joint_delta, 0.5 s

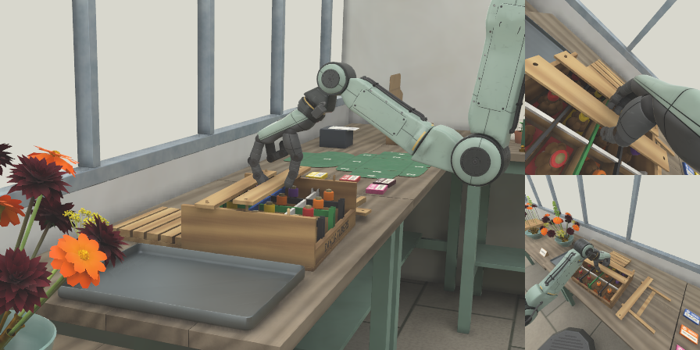R joints 38 2 119 4 -82 -10, 486 -274 139, 1 -5 -100, 88 -47 3, 40, tips 20 26 148, 31 84 150, 8 84 150, -13 52 68. Torso joints 714. Base. Camera 776 1284 467, -16 -97 -20, -99 16 1

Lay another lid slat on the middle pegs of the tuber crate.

R506497500510506492485t501511498i499495499m500496499r500500500 B500500500
